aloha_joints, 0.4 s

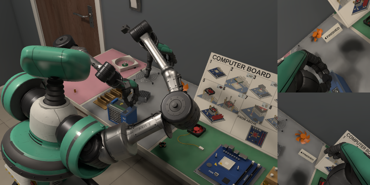R joints 141 43 -86 106 -89 93 -117, 501 -103 279, -1 0 -100, 100 0 -1, 96, tips 15 -12 123, 21 106 124, 4 106 125, -13 107 122, -28 104 102. L joints 118 24 -83 125 71 -99 98, 414 -27 115, 1 0 -100, -100 0 -1, 11, tips 15 -33 124, 23 -60 125, 6 -58 125, -10 -43 56, -22 -42 51. Torso joints 151. Base. Camera -281 -799 901, 57 59 -58, 70 -71 -3
[2.062, 0.424, -1.452, 2.189, 1.231, -1.736, 1.716, 0.12, 0.015, -0.033, 0.124, 0.023, -0.060, 0.125, 0.006, -0.058, 0.125, -0.010, -0.043, 0.056, -0.022, -0.042, 0.051, 2.454, 0.743, -1.509, 1.846, -1.561, 1.628, -2.040, 1.00, 0.015, -0.012, 0.123, 0.021, 0.106, 0.124, 0.004, 0.106, 0.125, -0.013, 0.107, 0.122, -0.028, 0.104, 0.102, 0.151, 0.000, 0.000, 0.000]

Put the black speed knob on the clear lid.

[2.054, 0.419, -1.463, 2.188, 1.224, -1.734, 1.719, 0.15, 0.015, -0.032, 0.124, 0.023, -0.061, 0.125, 0.006, -0.061, 0.125, -0.011, -0.042, 0.056, -0.021, -0.041, 0.051, 2.455, 0.743, -1.509, 1.846, -1.561, 1.628, -2.040, 1.00, 0.015, -0.012, 0.123, 0.021, 0.106, 0.124, 0.004, 0.106, 0.125, -0.013, 0.107, 0.122, -0.028, 0.104, 0.102, 0.151, 0.000, 0.000, 0.000]
